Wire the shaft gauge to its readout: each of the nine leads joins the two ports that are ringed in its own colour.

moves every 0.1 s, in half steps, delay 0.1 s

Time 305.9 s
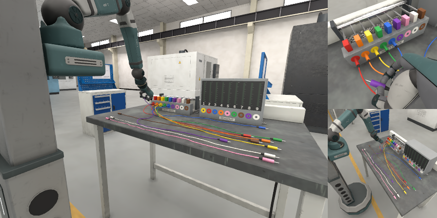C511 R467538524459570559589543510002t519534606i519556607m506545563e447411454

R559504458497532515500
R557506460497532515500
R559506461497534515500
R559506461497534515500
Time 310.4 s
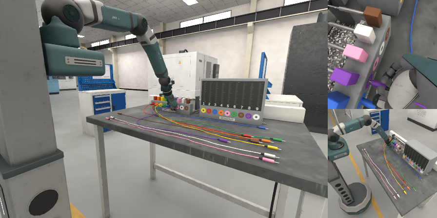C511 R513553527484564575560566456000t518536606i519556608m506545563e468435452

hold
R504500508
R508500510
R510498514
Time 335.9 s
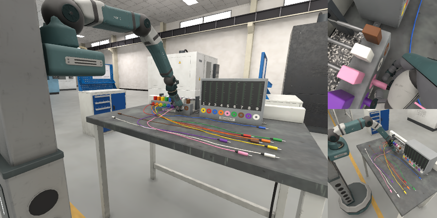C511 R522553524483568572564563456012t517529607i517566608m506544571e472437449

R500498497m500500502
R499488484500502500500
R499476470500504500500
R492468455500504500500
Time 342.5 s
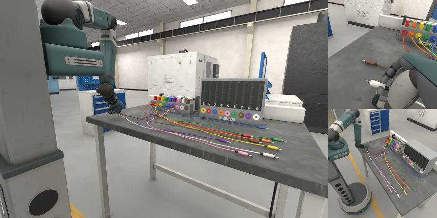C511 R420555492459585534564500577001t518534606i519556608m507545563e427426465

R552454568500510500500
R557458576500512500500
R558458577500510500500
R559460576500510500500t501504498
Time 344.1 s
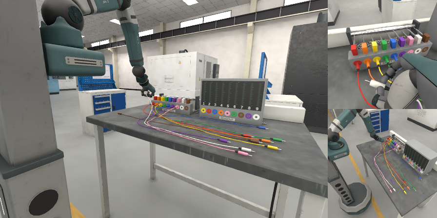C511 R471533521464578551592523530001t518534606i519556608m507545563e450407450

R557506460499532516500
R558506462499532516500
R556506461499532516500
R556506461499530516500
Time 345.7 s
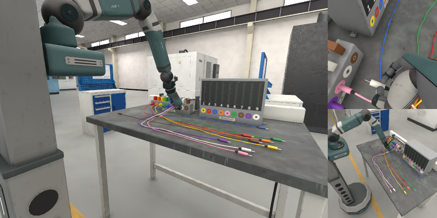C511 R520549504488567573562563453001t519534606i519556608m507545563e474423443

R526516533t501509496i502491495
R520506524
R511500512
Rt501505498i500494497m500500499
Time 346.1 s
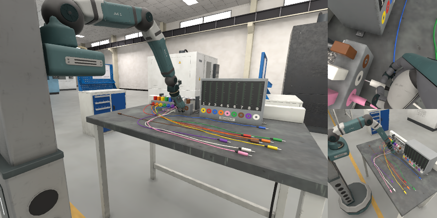C511 R526554512488567574561564452001t519535606i520556608m507545563e476432445

Ri499495497
Rt501504498
Ri501495498
R500500500
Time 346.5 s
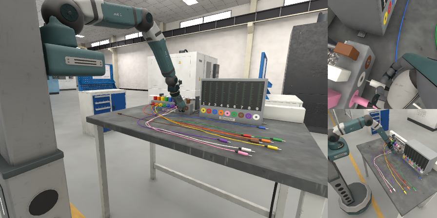C511 R527553513488567574561564452001t519534606i519556608m507545562e476432445

R502502501496498502500
R504504505493496503500
R504502505
R504500505
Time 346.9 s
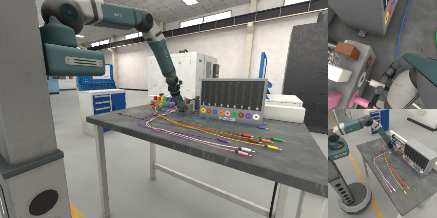C511 R527554513486568572561563452001t519534606i519556608m507545562e476433446

R504500505500500500500
R504500505
R504500505
R502500504
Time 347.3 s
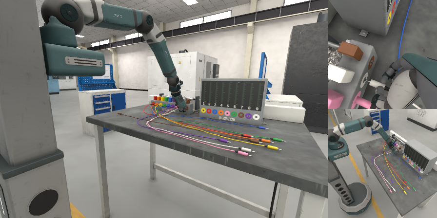C511 R528554514486568572561563452001t519534606i519556608m507545562e476435446

hold
hold
Rt501506498i501494496m500500501
Rt501510496i502490494m500500502
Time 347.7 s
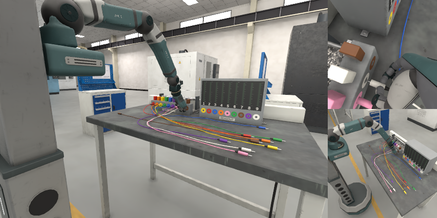C511 R528554515486568572561563452001t519534606i519556608m507545562e476435446

R502498501t501512494i502488492m500500501
hold
Rt502515492i500485489
Ri502485490m500500499
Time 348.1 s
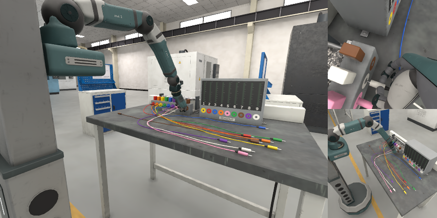C511 R528554515486568572561563452001t518535606i520556608m507545563e476435446

R502500501t502513494i502488492
R502500504
R504500505
R505500506t503515492i503486491
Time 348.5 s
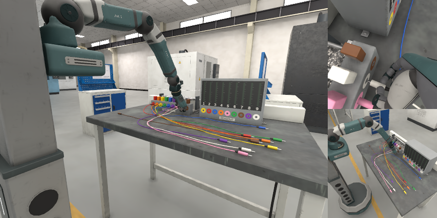C511 R528554515486568572561563452000t518535606i519555608m507545563e476435446

R505500506t503518490i504484489
R505500506t503520488i504482486
Rt504522486i505480484
Rt504525484i505478482
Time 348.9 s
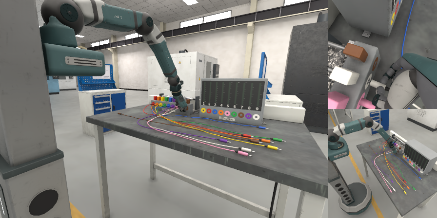C511 R529554516486568572561563452000t518535606i519556608m507545563e476436446

Rt505526483i506477481
hold
hold
R505500506
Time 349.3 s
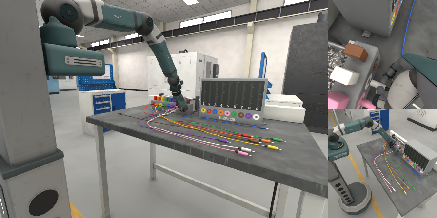C511 R529554516486568572561563452000t518535607i519556608m507545563e476436446

R508500510
R508498513
R510498514
R510500514
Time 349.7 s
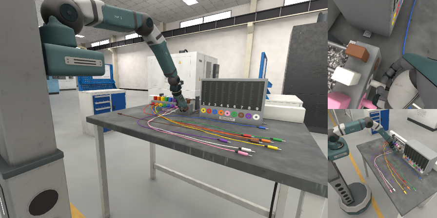C511 R529554517486568572561563452000t518536607i519556608m507545563e476437446

R510498514500500500500
R511496515
R510494517t504525482
R509496518
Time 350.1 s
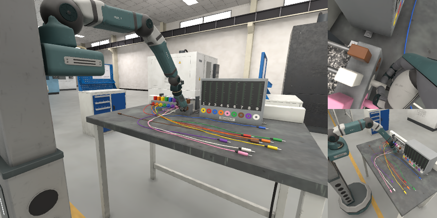C511 R530554518486569571560563451000t517536606i518556608m507545563e476438446

R506500519
R510502517
R511504515
R512502514
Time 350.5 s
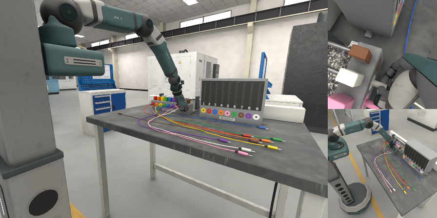C511 R530554518486568571560563451000t516536606i518556608m507545563e476439447

R514500512t504519488i505481486
R509500508t501507496i501493496
R503500502t500499500i500501500
R500502500t501497501i500503500
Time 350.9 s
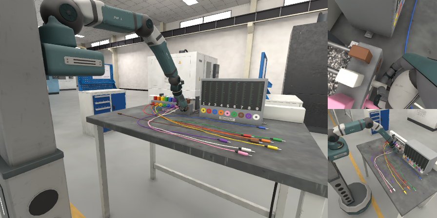C511 R530554518486568571560563452000t516536606i518556608m507545563e476438446

R498502499t501495501i500505500
R498502499t501490501i499510499m500499505
Rt501490501i499508499m500499506
Rt501497500i499504500m500500506
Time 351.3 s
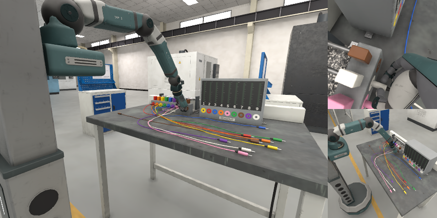C511 R530554518486568572561563452008t516530607i518562608m507544564e476438446

Rt501502499m500500506
Rm500500506
Rt500502500
R500498497
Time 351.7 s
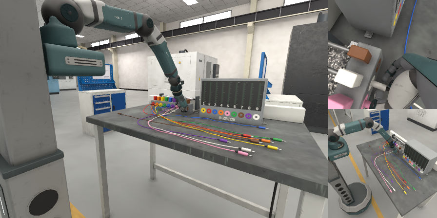C511 R530554518486568572561563452013t517527606i517566608m507544572e476438446

R499488484500502500500
R497476469500504500500
R491466457500504500500
R480464452
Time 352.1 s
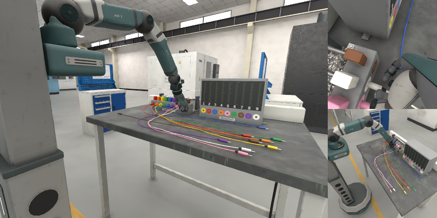C511 R530551514487568572560563451012t517528607i517566608m507544574e476433445

R458466451500494497500
R439472458499486494500
R429484475500478490500
R427496493499470487500
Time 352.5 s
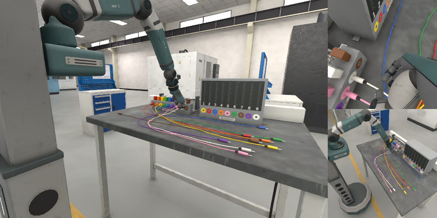C511 R521544504486569571563562453012t517528607i517566608m507544574e474419441

R428502506499468487500
R430504510499468487500
R429506511500466486500
R429504511500466486500
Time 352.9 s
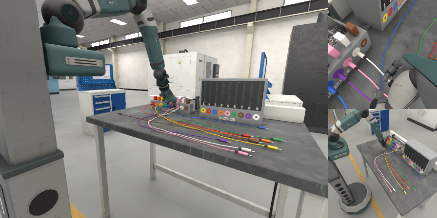C511 R505544503477571567578554470012t517528607i517566608m507544574e468414443

R430504510500468486500
R430504510500468486500
R432506511500468486500
R432506511500468486500
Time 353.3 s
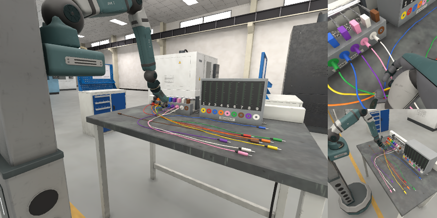C511 R490545504469574560589545492012t517528607i517566608m507544574e462413447

R430504510501468484500
R432504511501468484500
R433504512501468484500
R432504511501468484500
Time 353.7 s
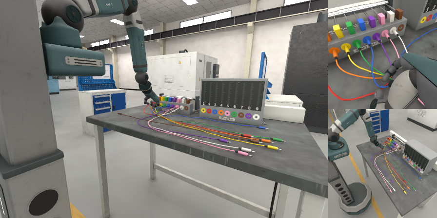C511 R475546506464577552593533515012t517528607i517566608m507544574e456413451

R432504511501468484500
R432504511501468484500
R432506511503470485500
R432508511503470485500
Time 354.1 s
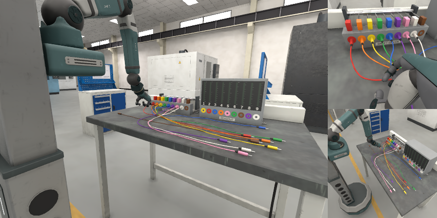C511 R461547508462582544590521538012t517528607i517566608m507544574e449414454

R430510510503468485500
R427512510503468485500
R427514510505470486500
R427518510504472488500
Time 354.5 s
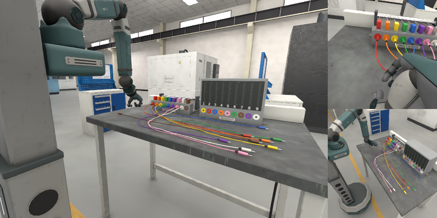C511 R446550509463585537580510559012t517528607i517566608m507544574e441416459

R430520510502474490500
R436520511503478492500
R449516506502482494500
R465510505503488495500
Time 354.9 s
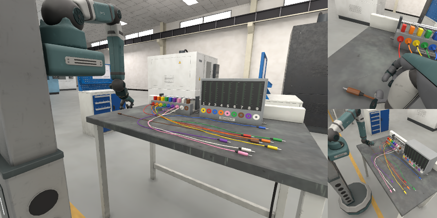C511 R431554511463588531567502574012t517528607i517566608m507544574e433421463

R482506502501494498500
hold
hold
hold
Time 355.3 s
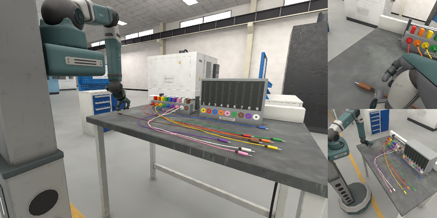C511 R427555511463588530563500578012t517528607i517566608m507544574e430423464

R488512514500496500500
R478526524500494500500
R477536526500494500500
R482536522500494500500
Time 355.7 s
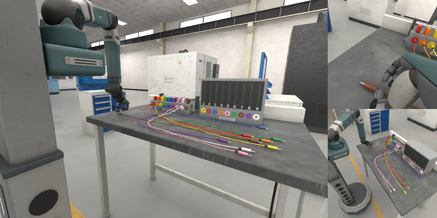C511 R424559515463588529561500579012t517528607i517566608m507544574e428426465

R490530510
R496522502t501504500i501495500
R500512500500500500500
R500506500t500504500i501494500
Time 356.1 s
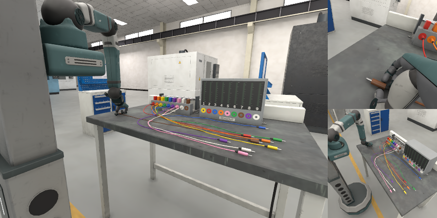C511 R422565517462588528559500581009t518530607i518564608m507544574e426433467

Ri500495500
Rt499502500i500495500
Rt499502500i500495500
Rt499503500i500495500
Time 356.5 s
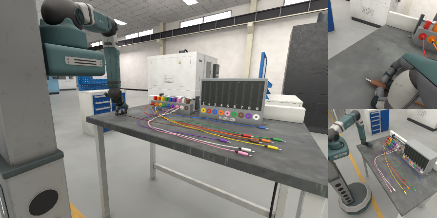C511 R422565517462588528559500581003t518533606i518558608m507544574e426433467

Rt499501499i500499499
Rt500504497i501496497m500500497
Rt501508495i502493495
R501504498i502492496m500500497
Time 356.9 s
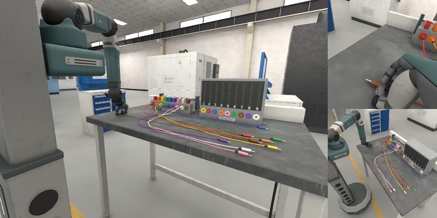C511 R422565517462588528559500581001t518534605i519556607m507544573e426433467

Rt500509496i501491496m500500497
R500500500t500508497m500500497
R500490500m500500497
R500480500m500500497
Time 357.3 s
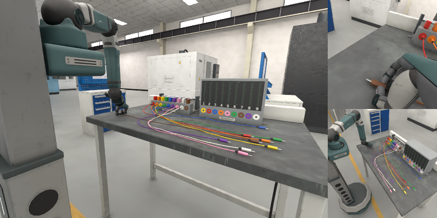C511 R422565517462588528559500581000t518535606i519556607m507544569e427433467

R500474500t500506497i501494497m500500497
R498478499t500503498i501497498m500500497
R500488500m500500497
R500496500t500503499i501496498
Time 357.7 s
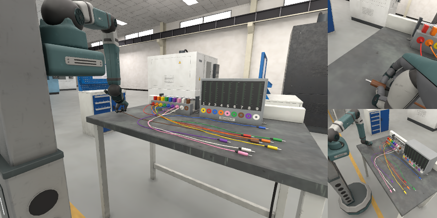C511 R422561517462588528559500581000t518535606i519556608m507544565e426429466

Rm500501498
hold
R500496500
R503478502
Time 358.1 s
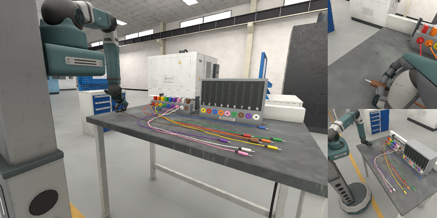C511 R422560517462588528559500581001t518534606i519556608m507545563e426428466

R506458509
R521446529500504500500
R537442548500506500500
R549442563500508500500
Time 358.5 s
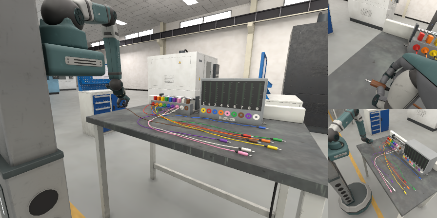C511 R425551522463588529561500579001t518534606i519556608m507545563e427421463

R555446568499510502500
R567452558498514503500
R576458541498520506500
R582472511498526510500
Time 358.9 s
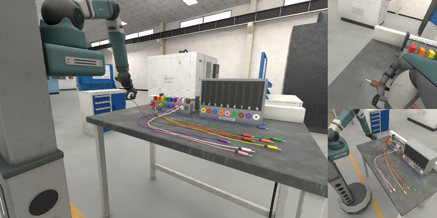C511 R438540535464588531568502573001t518534606i519556608m507545563e432415460

R584484485495530514500
R577496466494530515500
R570504456494532515500
R569506453496532517500
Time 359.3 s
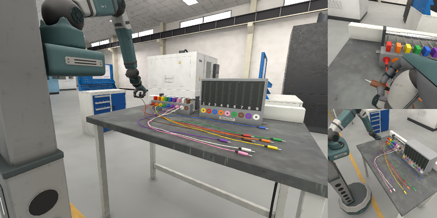C511 R454537532462585536582513556001t518534606i519556608m507545563e441412456

R569504453497532515500
R568506452497532515500
R568506452497532515500
R568506452497532515500
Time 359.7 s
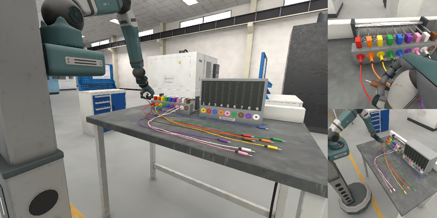C511 R469538522461581544591525534001t518534606i519556608m507545563e448410453

R566506454497532515500
R565504455498532513500
R566504454498532513500
R566504454498532513500
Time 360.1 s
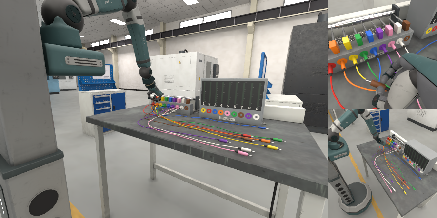C511 R483539513464578552593536511001t518534606i519556608m507545563e456409449

R566506454498532513500
R565504455498532513500
R565504455498532513500
R566504454498534513500
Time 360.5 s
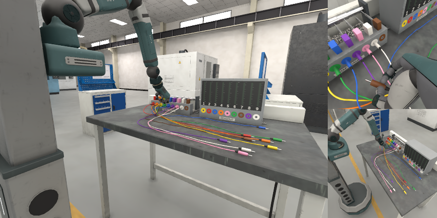C511 R497540503470575559588545487001t518534606i519556608m507545563e463409444

R566506454498534513500t501503498
R566508458499532512500
R567510464499532512500
R569520478499532512500
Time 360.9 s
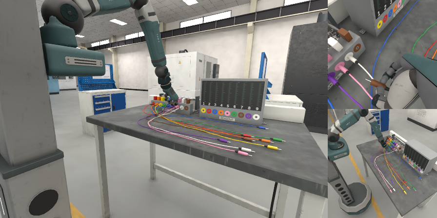C511 R512541495478573565577553466001t519534606i519556608m507545563e470410439

R571532496499530512500
R564542523499522512500t501504498
R554546545499514509500t501505498i501494497
R543536550499508504500t501506497i501493496
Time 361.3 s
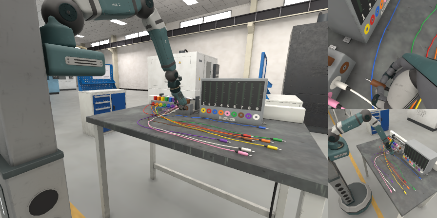C511 R526549497484572568564560452001t519534606i519556608m507545563e477420439

R535524544t501507497i501492496
R528512534t501508496
R520506524500500500500t501509496i502492495
R511502512i502492496
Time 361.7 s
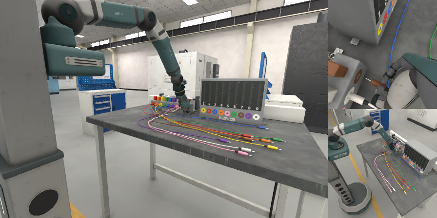C511 R533553506485571568562561450001t519535606i519555608m507545563e479433442

Rt500505498i501494497
R500498500501500498500t500504499i500495498
hold
hold
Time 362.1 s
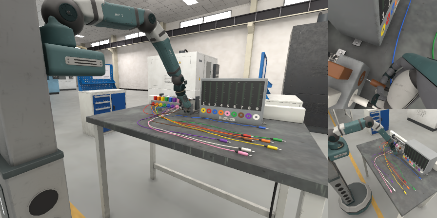C511 R534554507485571569562561450001t519534606i519556608m507545563e480434442

R502500501497492498500
R505500503495484497500
R505502503497488498500
R505502503
